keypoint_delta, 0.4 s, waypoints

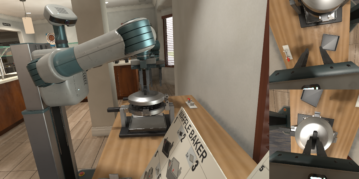R 37 233 896, -1 100 0, 100 1 -8, 18. L 124 268 1134, 0 100 0, -100 0 7, 50. Base. Camera 1217, -2 25 97, 100 9 0

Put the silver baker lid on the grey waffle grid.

R500509503518499498482499501 L500500500499500500499500500 B500500500
